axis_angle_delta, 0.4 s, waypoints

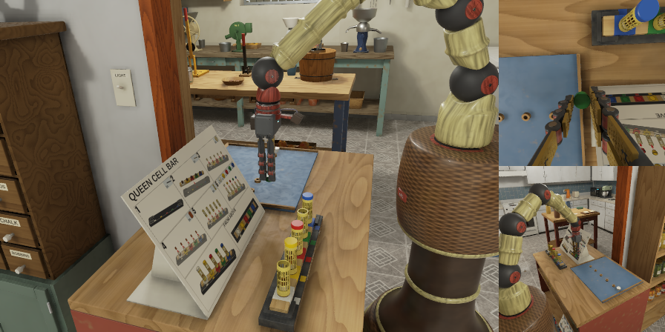R 659 117 129, 0 -1 -100, 36 93 -1, 26. Base. Camera 750 1093 595, -3 -91 -42, -100 5 -4

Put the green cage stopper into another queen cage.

position: -4.4 14.1 3.8; rotation: 0.95 0.32 -0.01 0.5; gripper: 1.8
